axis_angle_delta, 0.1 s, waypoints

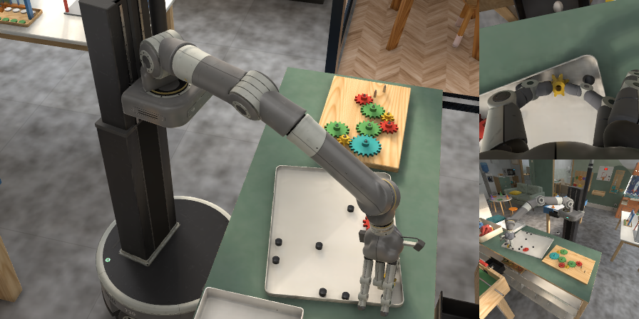R 855 -195 19, 27 -5 -96, -4 -100 4, 19, tips 0 -23 158, 30 122 159, 0 19 160, -30 121 160. Base. Camera 950 -1252 1350, -34 66 -67, 89 46 0

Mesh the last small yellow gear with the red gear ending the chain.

gripper: 0.3; thumb: 0.0 0.5 -0.2; index: 0.0 -1.1 0.9; middle: 0.0 -0.7 -0.4; ring: 0.0 -0.9 0.8
base: 0.0 0.0 0.0
